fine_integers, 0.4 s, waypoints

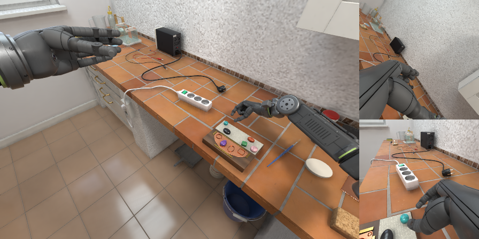R 603 -269 74, -4 65 -76, 100 7 1, 13, tips 12 21 105, 12 58 105, 6 37 62, -8 33 55, -18 33 50. L 404 82 450, 15 -98 -11, -98 -16 11, 81, tips 13 10 103, 18 -89 104, 3 -89 105, -11 -90 102, -24 -88 86. Base. Camera 135 -6 543, 71 -5 -71, -7 -100 0
60301,-26932,7379,-17369,-18664,-6597,1333,1224,2120,10480,1241,5757,10493,557,3668,6194,-804,3332,5544,-1825,3292,4973,40435,8188,44980,14574,-11173,11780,8060,1265,1029,10332,1775,-8899,10427,334,-8948,10526,-1057,-9014,10208,-2362,-8787,8575,0,0,0

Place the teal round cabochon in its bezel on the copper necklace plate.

60428,-24247,3980,-17376,-18720,-6674,1339,1241,2126,10482,1237,5851,10450,552,3678,6151,-807,3331,5552,-1814,3293,4981,40459,8187,44960,14572,-11176,11782,8060,1265,1029,10332,1775,-8898,10428,334,-8947,10526,-1057,-9014,10208,-2362,-8786,8575,0,8,2
